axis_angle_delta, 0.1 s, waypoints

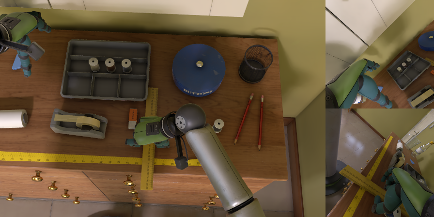R 434 44 20, 0 0 -100, -52 85 0, 27, tips 16 17 106, 16 76 108, 6 43 74, -10 40 66, -21 39 60. L 419 329 309, 0 0 -100, -94 -34 0, 96, tips 15 12 123, 21 -106 124, 4 -106 125, -13 -107 122, -28 -104 102. Camera 215 -137 1035, 31 19 -93, 55 -84 1

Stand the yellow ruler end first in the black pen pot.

right position: 0.1 0.0 -1.0; rotation: -0.10 0.18 -0.98 1.2; gripper: 2.7; thumb: 0.0 0.0 0.0; index: 0.0 0.0 0.0; middle: 0.0 0.0 0.0; ring: 0.0 0.0 0.0; little: 0.0 0.0 0.0
left position: 0.0 0.0 0.0
